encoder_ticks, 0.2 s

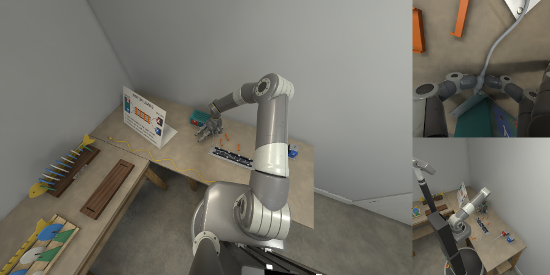R joints 4 63 32 93 -56 44 -82, 594 204 804, -3 5 -100, -51 86 5, 11, tips 0 -19 157, 30 120 161, 0 15 159, -30 123 158. Torso joints 839. Base. Camera 8 167 1694, 52 8 -85, 15 -99 0
2096,2765,2411,3109,1416,2545,1114,11,0,-19,157,30,120,161,0,15,159,-30,123,158,839,0,0,2048

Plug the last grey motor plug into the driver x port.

2097,2767,2412,3109,1417,2545,1113,0,0,-7,151,30,114,166,0,-5,147,-30,115,164,839,0,0,2048
